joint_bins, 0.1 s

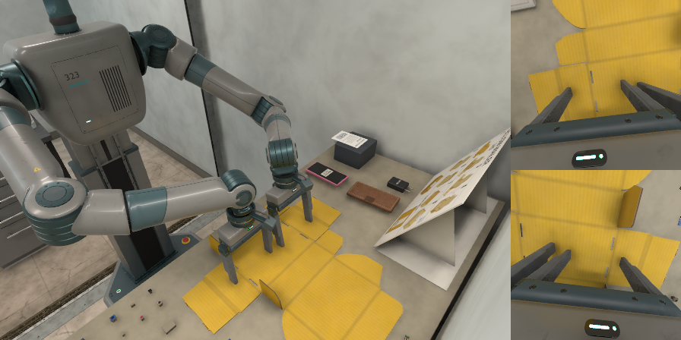R joints 75 8 -94 74 -105 78 -108, 648 37 17, 4 1 -100, -5 -100 -2, 120. L joints 50 31 -55 92 49 -94 43, 666 206 17, 17 -1 -99, -5 -100 0, 119. Torso joints 794. Base. Camera 1050 -300 715, -58 56 -60, 73 68 -8

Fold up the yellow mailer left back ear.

128 128 128 127 128 128 128 239 134 127 129 114 134 127 118 169 128 128 128 128
